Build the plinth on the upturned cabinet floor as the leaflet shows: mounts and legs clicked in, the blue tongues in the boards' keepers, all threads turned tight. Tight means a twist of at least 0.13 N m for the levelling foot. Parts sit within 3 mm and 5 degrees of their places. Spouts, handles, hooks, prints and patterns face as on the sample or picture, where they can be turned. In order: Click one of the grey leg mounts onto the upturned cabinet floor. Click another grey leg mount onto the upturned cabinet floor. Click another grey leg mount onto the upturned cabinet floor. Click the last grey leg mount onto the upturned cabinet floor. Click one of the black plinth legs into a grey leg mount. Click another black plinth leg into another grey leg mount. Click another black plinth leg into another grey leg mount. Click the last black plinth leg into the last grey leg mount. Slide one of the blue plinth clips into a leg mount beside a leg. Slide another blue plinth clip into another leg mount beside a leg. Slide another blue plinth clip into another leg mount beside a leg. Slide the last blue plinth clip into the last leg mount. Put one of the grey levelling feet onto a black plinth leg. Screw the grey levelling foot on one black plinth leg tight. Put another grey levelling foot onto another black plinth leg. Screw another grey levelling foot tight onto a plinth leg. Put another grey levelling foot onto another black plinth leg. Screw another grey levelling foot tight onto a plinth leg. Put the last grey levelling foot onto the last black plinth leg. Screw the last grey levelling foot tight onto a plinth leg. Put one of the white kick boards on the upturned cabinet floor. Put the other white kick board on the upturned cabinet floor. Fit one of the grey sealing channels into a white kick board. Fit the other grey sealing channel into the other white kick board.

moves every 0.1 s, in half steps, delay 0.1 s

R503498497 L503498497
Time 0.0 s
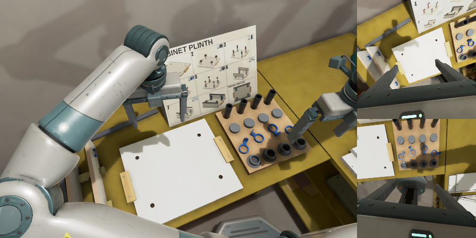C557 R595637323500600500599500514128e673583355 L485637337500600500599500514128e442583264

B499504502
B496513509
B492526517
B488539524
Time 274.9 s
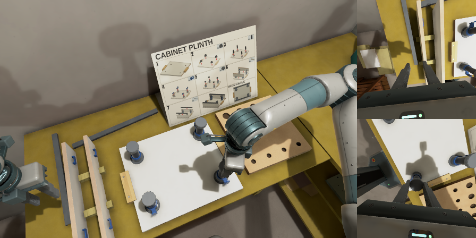C557 R538675314500600500520500598044e616613348 L403664288500600500593500538045e386596204

R502500498500634500500e503478496
R502500498500644500500
R504500501500646500500e504470493
R504500501500648500500
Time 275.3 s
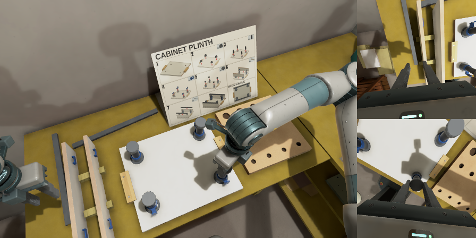C557 R538675314500600500577500564044e616610347 L403664288500600500593500538045e386596204

R504500501500648500500
R504500501502648500500
R504500501502648498500e499472496
R504500501500648498500
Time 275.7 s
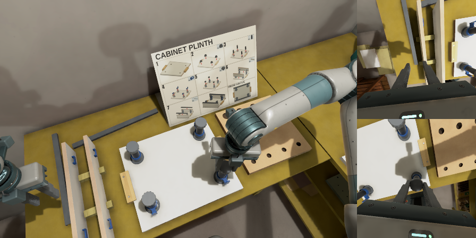C557 R538675314500600500599500486044e617606346 L403664288500600500593500538045e386596204

R504500501500648500500
R504500499500648500500e500472492
R506500499500646500500
R506500499500646498500
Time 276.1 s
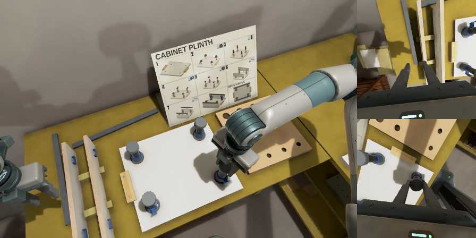C557 R538676314499600500556500417044e617601345 L403664288500600500593500538045e386596204

R506500499500648498500e498468491
R506500499500648498500
R506500499500648500500
R506500499500648500500
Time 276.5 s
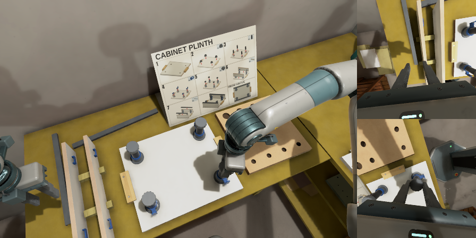C557 R538676315500600500477500403044e617596344 L403664288500600500593500538045e386596204

R506500499500648498500e494470491
R505500497500648498500
R505500497500646498500
R505500497500646500500e494466489
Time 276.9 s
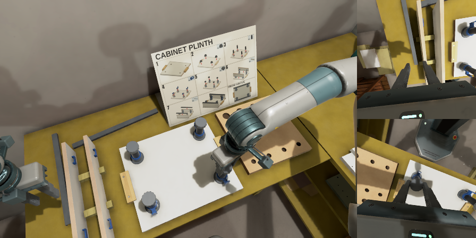C557 R538676315500600500412500452044e617592342 L403664288500600500593500538045e386596204

R505500497500648500500
R505500497500648500500
R504500499500648500500e491464486
R504500499500622500500
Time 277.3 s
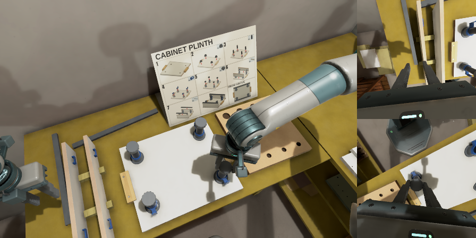C557 R538676315500600500406499533044e616586340 L403664288500600500593500538045e386596204

R504500499500578500500
hold
hold
hold
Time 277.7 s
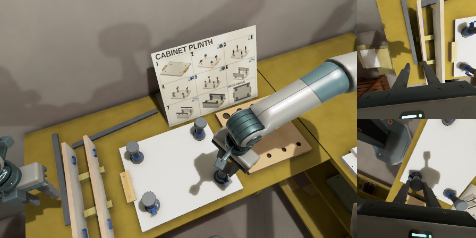C557 R538676315500600500436500577044e616582339 L403664288500600500593500538045e386596204

hold
R502498498500500500510
hold
hold
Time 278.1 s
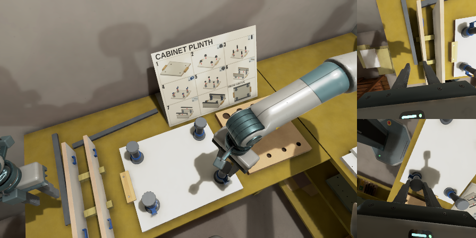C557 R538676315500600500437500578053e616582339 L403664288500600500593500538045e386596204

hold
R502500498500492500500
R502500498500454500500
R502500498500408500500
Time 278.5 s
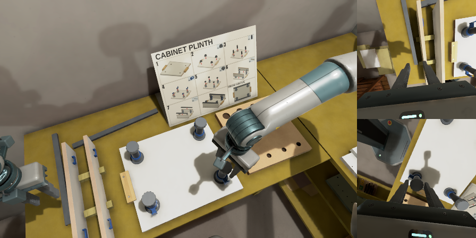C557 R538676315500600500435500576054e616582339 L403664288500600500593500538045e386596204

R502498498500376500500e503532513
R502498498500360500500
R502498498500356500500
R502498498500354500500e503534513
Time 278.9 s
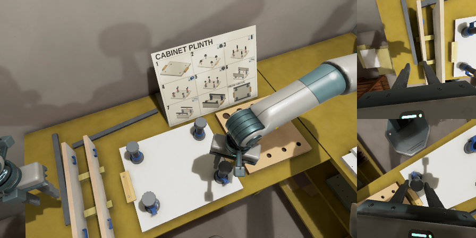C557 R538676314500600500402500519054e616587340 L403664288500600500593500538045e386596204

R502500498500352500500
R502500500500352500500e501532513
R502500498500352500500
R502498500500352500500e502530511
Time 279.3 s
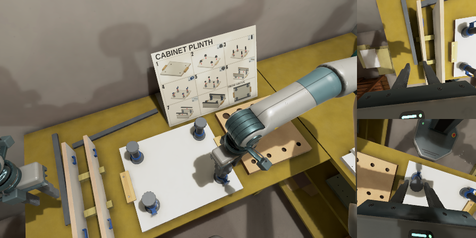C557 R538676314500600500420500440054e617592343 L403664288500600500593500538045e386596204

R502498498500352500500
R502498498500352500500
R502500498500352500500e502532511
R504500499500354500500
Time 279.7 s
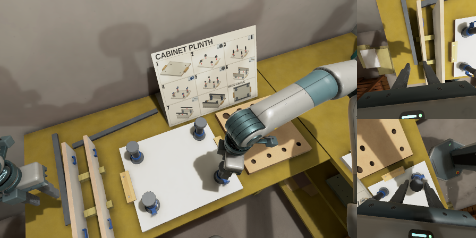C557 R538676315500600500491500400054e617597344 L403664288500600500593500538045e386596204

R504500499500354500500e503526507
R502498498500354500500
R502498498500352500500
R502498500500352500500e499526506
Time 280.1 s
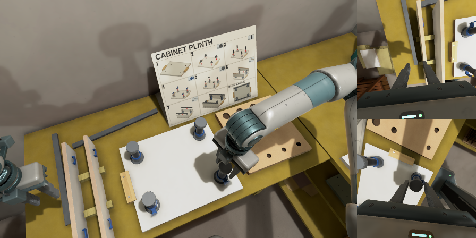C557 R538676314500600501575500434054e617603346 L403664288500600500593500538045e386596204

R502500498500352500500
R502500498500352500500
R502500498500352500500e497526505
R502498498500352500500
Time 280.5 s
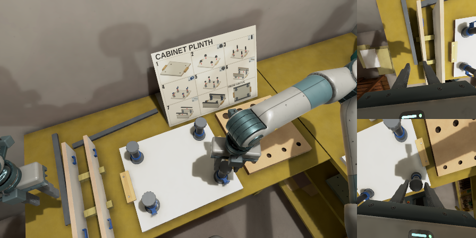C557 R538676314500600500600500501054e617606346 L403664288500600500593500538045e386596204

R502498500500354498500
R502498498500360498500
R502500498500398500500
R502500498
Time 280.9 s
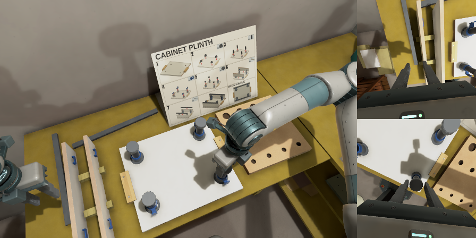C557 R538676315500600500569500573054e616610347 L403664288500600500593500538045e386596204

R502500498500478500500
R502498498500494500487
Re500496500
hold
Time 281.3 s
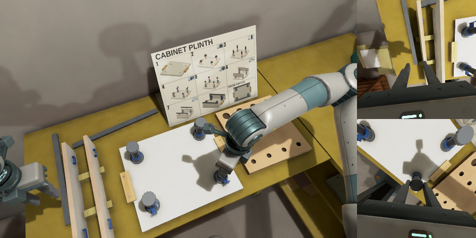C557 R538676314500600500556500583045e616612348 L403664288500600500593500538045e386596204

hold
R502498500500508500500
R502498500500546500500
R502498500500590500500e503484496
